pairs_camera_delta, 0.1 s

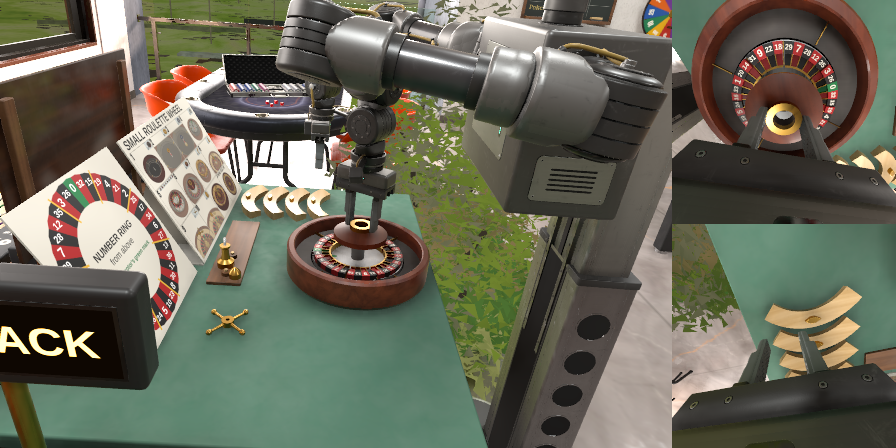R -46 -175 1324, -7 89 44, -2 44 -90, 41. L 53 -4 991, -7 89 45, -85 -28 44, 46. Base. Camera 557, 6 -89 -45

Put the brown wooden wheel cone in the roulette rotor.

R: position x=+0 y=+0 z=+0 | L: position x=+0 y=+2 z=+0 grip=-10 | base forward=+0 left=+0 turn_left=+0.0
